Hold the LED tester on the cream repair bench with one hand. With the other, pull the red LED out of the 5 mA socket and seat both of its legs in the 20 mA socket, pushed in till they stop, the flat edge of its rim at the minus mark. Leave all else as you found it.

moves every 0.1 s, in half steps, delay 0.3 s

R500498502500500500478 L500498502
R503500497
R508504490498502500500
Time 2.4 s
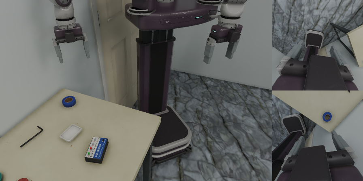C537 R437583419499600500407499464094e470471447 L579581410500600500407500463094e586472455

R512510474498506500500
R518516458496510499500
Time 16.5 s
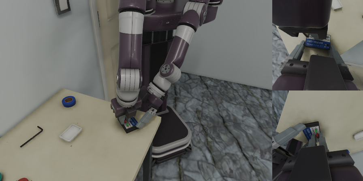C537 R487625373487597522412499452014e499517405 L496629378438571466452500588084e559549448

hold
hold
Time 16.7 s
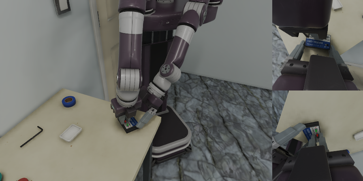C537 R487625373487597522412499452012e499517405 L496629378438571466452500588084e559549448

hold
R500496502
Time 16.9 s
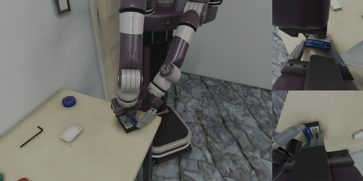C537 R487625373486596523412499452005e500517405 L496629378438571466452500588084e559549448

R500492502
R500488502
R501484504 L501498506
R500480506
R497482511
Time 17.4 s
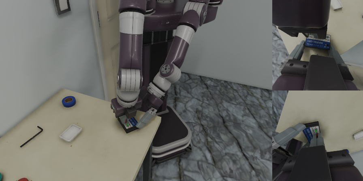C537 R487625373486596523412499452005e500517405 L496629378438571466452500588084e559549448

R491488521
R486494528
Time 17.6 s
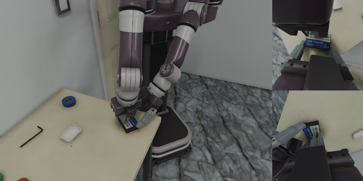C537 R487624373486596522412499452005e500515405 L495629378438571466452500588084e559549448

R486496533
R487498530
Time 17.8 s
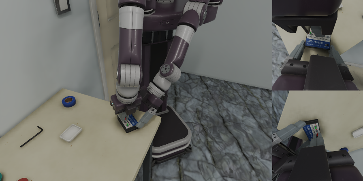C537 R487622374486597522412499452005e499513406 L496629378438571466452500588084e559549449

R488502526500500500500
R492504517
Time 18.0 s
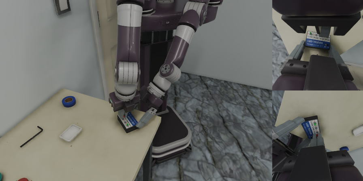C537 R485621377486597522412499452005e498511407 L496629378438571466452500588084e559549449

R498504509
R501504504
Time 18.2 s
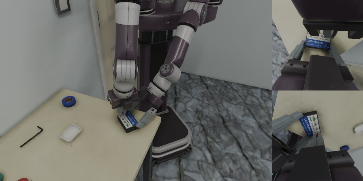C537 R484621380486597522412499452005e497510408 L496629378438571466452500588084e559549448

hold
hold
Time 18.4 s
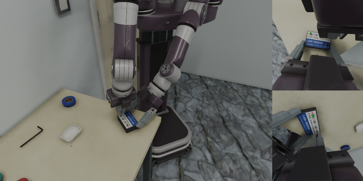C537 R482622382487597522412499452005e496510408 L496629378438571466452500588084e559549448

hold
hold
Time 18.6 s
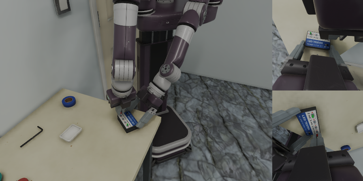C537 R482623382486597522412499452005e496510408 L496629378438571466452500588084e559549449

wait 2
R500498502
R500500502
R500502502
R500502502
R500504502
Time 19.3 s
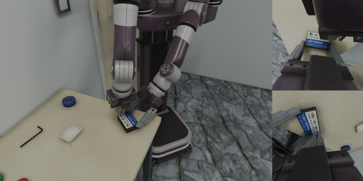C537 R482623382486597522412499452005e496510408 L496629378438571466452500588084e559549449

R500504502
R500504502
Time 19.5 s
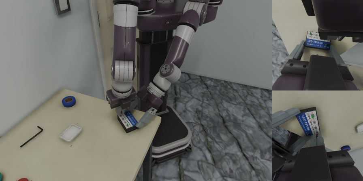C537 R482623382486597522412499452005e496511408 L496629378438571466452500588084e559549449

R500504502
R500504502
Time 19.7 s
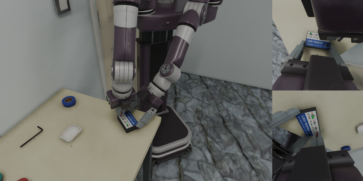C537 R482624382487596523412499452005e496511408 L495629378438571466452500588084e559549448

R500506502
hold
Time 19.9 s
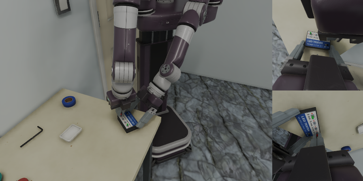C537 R482624382487597522412499452005e496512408 L495629378438571466452500588084e559549448

R500502502
R500498502
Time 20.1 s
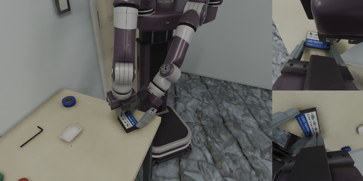C537 R482625382487597522412499452005e496512408 L496629378438571466452500588084e559549448

hold
hold
